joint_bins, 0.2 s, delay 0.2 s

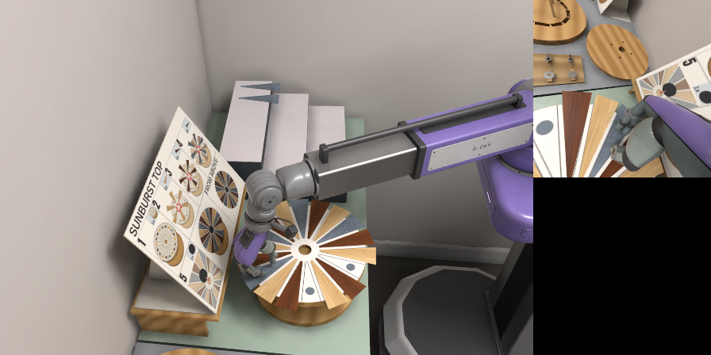R joints -25 89 202 3 -77 -15, 672 315 151, -32 -26 -91, 70 58 -42, 21, tips 15 29 122, 23 65 123, 6 66 122, -9 31 79, -18 32 70. Torso joints 691. Base. Camera 544 1002 1109, 12 -71 -69, -99 -12 -4

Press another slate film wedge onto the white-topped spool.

132 130 124 128 125 128 67 128 127 128 129 130 129 128 129 128 128 128 128 128 128 128 128 128 128 128
